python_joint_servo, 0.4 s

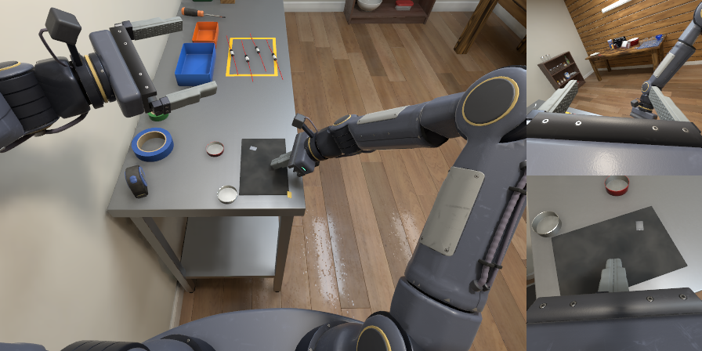R joints 10 43 9 98 38 31 70, 539 -80 19, 24 68 -69, 94 -33 1, 0. L joints -8 0 -5 110 77 53 49, 456 72 391, 46 -88 -7, -83 -41 -38, 110. Torso joints 480. Camera 45 -6 635, 59 -5 -80, -8 -100 0
right.servo_j([0.182, 0.757, 0.152, 1.716, 0.671, 0.548, 1.215])
right.gripper.move(0.000)
left.servo_j([-0.144, -0.009, -0.095, 1.914, 1.339, 0.931, 0.857])
left.gripper.move(0.110)
torso.move(0.480)

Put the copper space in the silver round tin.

right.servo_j([0.100, 0.691, 0.130, 1.760, 0.666, 0.560, 1.314])
left.servo_j([-0.144, -0.011, -0.094, 1.915, 1.339, 0.931, 0.858])
